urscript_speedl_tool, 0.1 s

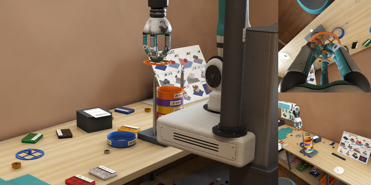R 68 296 1684, 0 100 0, -73 0 68, 9, tips 0 -12 146, 11 -4 147, 7 10 146, -7 10 146, -12 -4 146. Base. Camera 646, 0 25 97, 100 0 0

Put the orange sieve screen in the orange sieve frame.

speedl(in_tool([-0.218, 0.066, -0.019, 0.00, 0.00, 0.00]), a=5)
rq_move(255)
set_thumb([0.000, 0.000, 0.000])
set_index([0.000, 0.000, 0.000])
set_middle([0.000, 0.000, 0.000])
set_ring([0.000, 0.000, 0.000])
set_little([0.000, 0.000, 0.000])
set_base([0.000, 0.000, 0.00])
